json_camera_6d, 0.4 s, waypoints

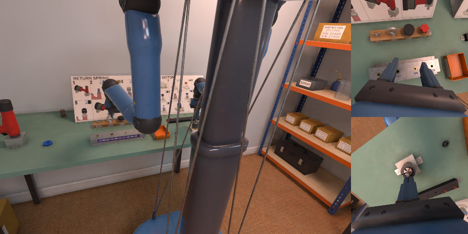R 132 1 1204, -8 90 44, -100 -4 -9, 1. L -320 -14 1034, -10 56 82, 99 4 9, 58. Base. Camera 603, 8 -90 -43
{"right": {"position": [0.132, 0.001, 1.204], "rotation": [0.061, 0.442, -0.895, -0.995, -0.044, -0.090], "gripper": 0.001}, "left": {"position": [-0.320, -0.014, 1.034], "rotation": [-0.018, -0.830, 0.558, 0.995, 0.041, 0.094], "gripper": 0.058}, "base": [0.000, 0.000, 0.000]}

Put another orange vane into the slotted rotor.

{"right": {"position": [0.132, 0.009, 1.207], "rotation": [0.061, 0.442, -0.895, -0.995, -0.044, -0.090], "gripper": 0.013}, "left": {"position": [-0.320, -0.014, 1.034], "rotation": [-0.018, -0.830, 0.558, 0.995, 0.041, 0.094], "gripper": 0.058}, "base": [0.000, 0.000, 0.000]}
